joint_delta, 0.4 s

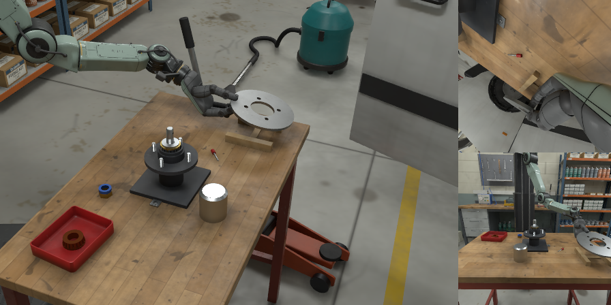R joints -18 23 57 -64 -42 -103, 799 43 111, 90 -39 20, 18 -9 -98, 4, tips 20 45 148, 28 67 148, 5 70 148, -16 67 143. Torso joints 729. Base. Camera 681 -1312 898, 7 81 -58, 100 -6 4

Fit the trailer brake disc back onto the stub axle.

R497489522458501527496t506544475i498474487m501486494r500499500 B500500500
